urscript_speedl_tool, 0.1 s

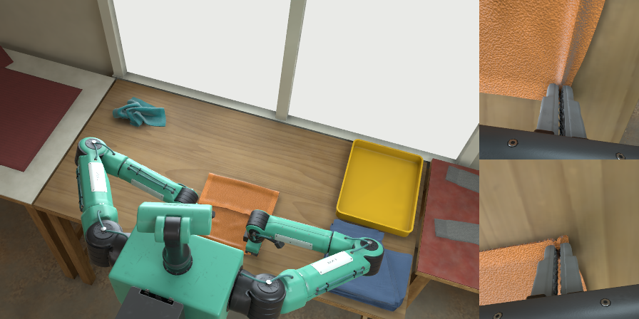R 112 1764 867, 0 100 -1, -33 -1 -94, 5. L -142 1764 954, -1 100 0, -34 -1 -94, 3. Base. Camera 1780, 3 81 59, 100 -3 0

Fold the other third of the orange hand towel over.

speedl(in_tool([0.000, 0.000, 0.000, 0.00, 0.00, 0.00]), a=5) # right
rq_move(240) # right
speedl(in_tool([0.000, 0.000, 0.000, 0.00, 0.00, 0.00]), a=5) # left
rq_move(255) # left
set_base([0.000, 0.000, 0.00])
